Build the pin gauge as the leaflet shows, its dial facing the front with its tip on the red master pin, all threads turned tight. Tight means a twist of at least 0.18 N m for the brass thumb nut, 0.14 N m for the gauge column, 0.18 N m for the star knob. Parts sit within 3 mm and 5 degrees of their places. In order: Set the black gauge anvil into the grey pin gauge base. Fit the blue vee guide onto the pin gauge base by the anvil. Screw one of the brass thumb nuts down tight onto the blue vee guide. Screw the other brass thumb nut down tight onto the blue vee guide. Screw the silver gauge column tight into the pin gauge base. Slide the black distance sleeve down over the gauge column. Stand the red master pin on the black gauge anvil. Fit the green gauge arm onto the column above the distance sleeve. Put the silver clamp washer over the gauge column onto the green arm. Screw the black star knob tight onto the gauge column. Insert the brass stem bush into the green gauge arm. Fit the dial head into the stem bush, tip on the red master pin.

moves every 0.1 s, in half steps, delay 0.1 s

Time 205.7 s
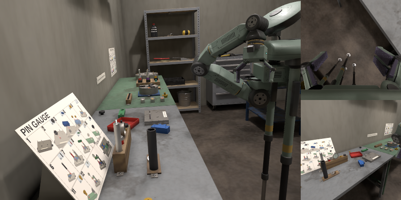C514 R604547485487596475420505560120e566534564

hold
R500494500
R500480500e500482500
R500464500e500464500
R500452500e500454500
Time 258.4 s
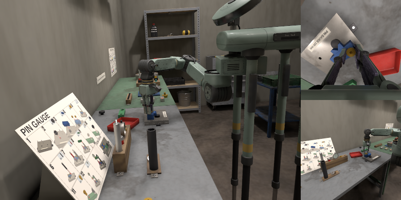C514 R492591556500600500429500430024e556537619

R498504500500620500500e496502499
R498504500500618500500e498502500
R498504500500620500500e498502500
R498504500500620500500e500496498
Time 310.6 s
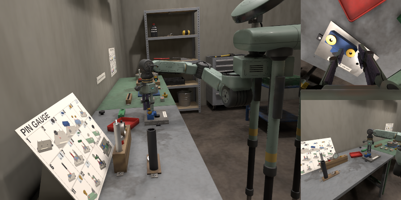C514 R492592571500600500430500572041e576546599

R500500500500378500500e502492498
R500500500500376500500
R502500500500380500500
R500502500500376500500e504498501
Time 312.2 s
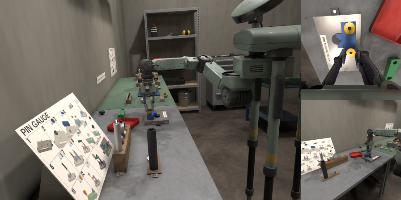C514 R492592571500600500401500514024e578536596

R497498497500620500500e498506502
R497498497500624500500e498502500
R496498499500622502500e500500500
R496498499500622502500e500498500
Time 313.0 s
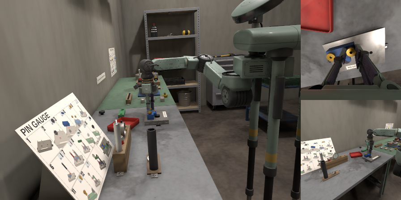C514 R492592570501600500536500593024e578535596

R498498502500622500500e500504502
R498498502502624500500e500502500
R498498502502622500500e500496498
R498498502502624500500e500500500
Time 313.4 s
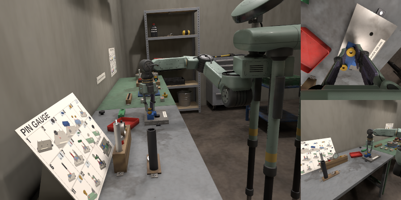C514 R492592570501600499595500531024e578536596

R498498502502624500500
R500498502500624500500
R500498502500616500500e505466487
R500498500500574500500
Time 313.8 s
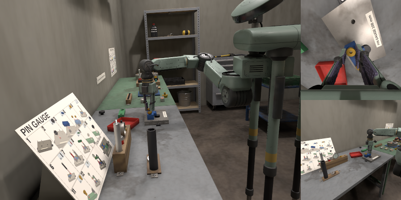C514 R492592570500600499583500445024e579533595

R500498500
hold
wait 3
R500496500
hold
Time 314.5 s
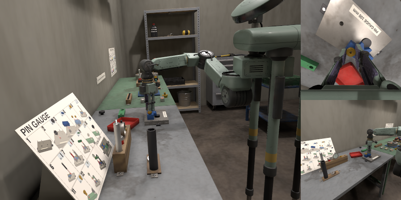C514 R492592570500600499561500421023e579530594

hold
R500496500500452500517
R500496500502402500500
R500496500502380500500
R502496500500378500500e493538513
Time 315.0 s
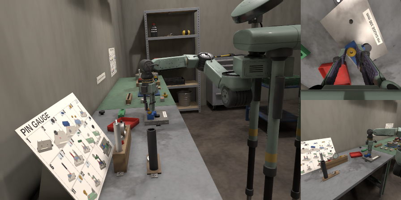C514 R491592570500600500590500456030e579533595

R500500500500378500500
R500502500500380500500
R500502500500376500500
R500500500500376500500
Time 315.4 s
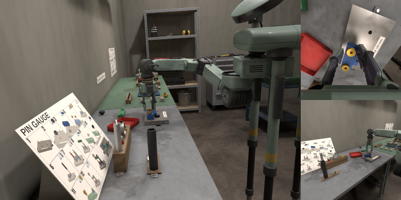C514 R492591571500600499591500542041e578540598

R500500500502376500500
R500502498502378500500
R500500500500378500500e498500500
R500500500500376500500
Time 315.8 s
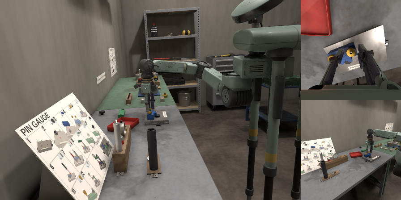C514 R492592570500600500523500597041e576546599

R500500500500380500500e500500500
R500502500500380500500e500492498
R500500500500378500500
R500498500500378500500e498508502
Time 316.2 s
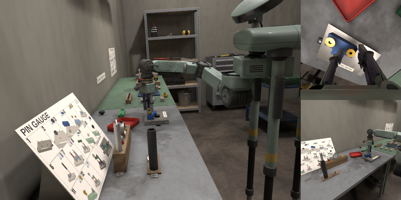C514 R492592571500600500438500579041e576545599

R500500500500378500500e502498500
R500500500502378500500
R502500500500378500500e500510502
R500500500500378500500e502494498
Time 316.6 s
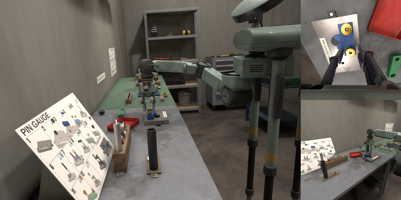C514 R492591570500600500400500502041e576546599

R500500500500376500500
R500498500500376500473e498500500
R500502500500376500500e502492498
R500500500500394500500
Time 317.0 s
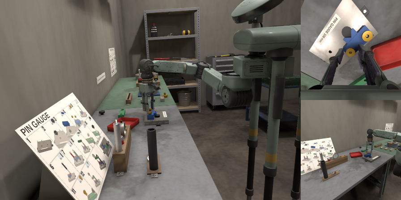C514 R492592570500600500437500422039e576547599

R500500500500476500500
R500500500500568500500
R498500500500614500500
R498500500500624500500
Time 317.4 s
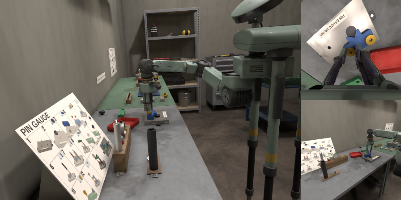C514 R492592571500600500436500423024e576545599

R498500500500626500500
R498500500500624500500e503478495
R498500500500622500500
R498500500500624500500
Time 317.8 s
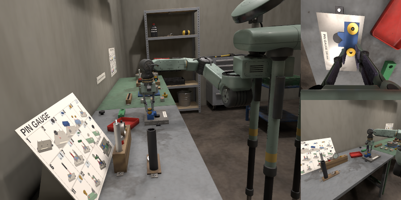C514 R492592571500600500400500502024e578539597

R498500500500624500500e502474490
R496500499500626500500e498496498
R496500499500626500500e496504501
R496500499500624500500e498500500
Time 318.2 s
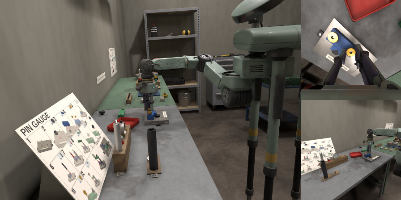C514 R492592571500600500440500580024e579535596

R498500500500622500500e498504502
R498500500500624500500
R498500500500624500500e498504502
R498500500500622500500
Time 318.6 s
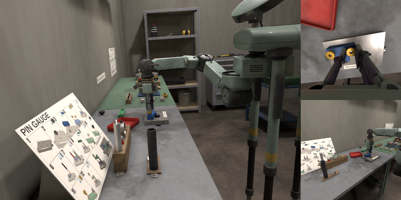C514 R492592570500600500526500597024e578535596

R498500502500622500500e498506502
R498500502500622500500e498502500
R498500502500622500500e498502500
R498500500500622500500e500502500
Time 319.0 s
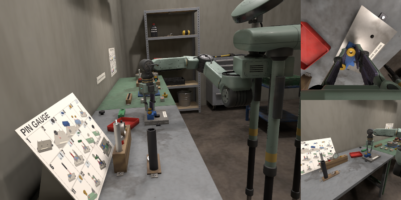C514 R492592570500600500592500540024e578536596

R498500500500620500500e500496498
R498500500500624500500e498504502
R498500500500626500500
R498500500500616500500
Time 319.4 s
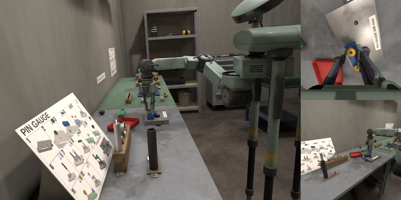C514 R492592571500600500589500455024e578536596

R498500500500578500500e502482492
hold
hold
hold
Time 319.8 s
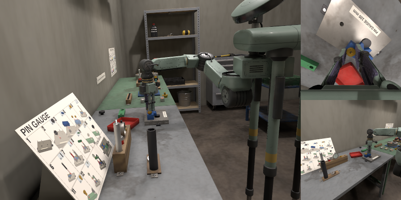C514 R492592571500600500561500421024e579533595

R498500500500510500500
R498500500500518500500
R498500500500514500500
R498500500500508502500
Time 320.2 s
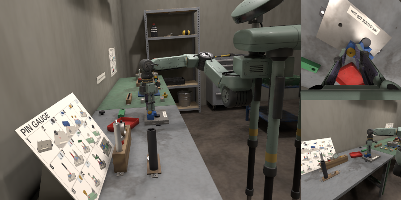C514 R492592571501600500555500417024e579532595

hold
hold
R498498500500500500510
R498498500500500500514
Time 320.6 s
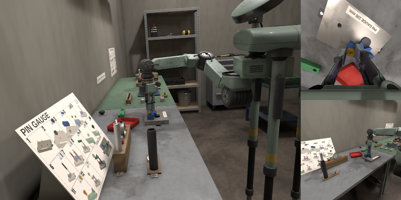C514 R492592571500600500554500416024e579532595

hold
hold
hold
R500496498
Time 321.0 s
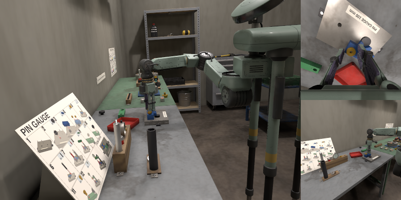C514 R492591571500600500553500415038e579532595

R498476498
R498456491500496500500
R494448464502488502500
R487450429503478505500e474482486
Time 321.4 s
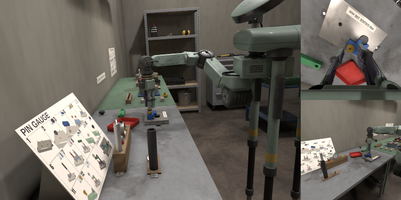C514 R491585569500600500555500417038e579530594

R478456397509458516500e466508496
R473462377514438530504e469516499
R472468372522428548500e478532507
R470466370527426562500e484532509
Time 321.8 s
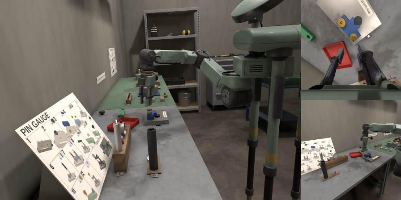C514 R487576547483598505579517441041e573529592

R470464372530428566500e487516503
R470464372528428564500e479510495
R471464366527428551500e445528489
R473464365527430533500e422518472
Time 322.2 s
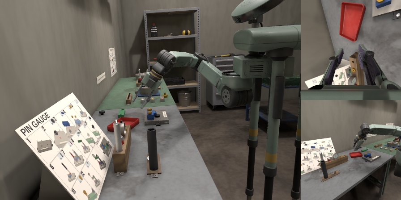C514 R480569519438578503578562495042e568533592

R473466365529432507500e410486447
R476466363533430483500e381486418
R476470369536432459500e367484390
R479474374539432445500e370472358
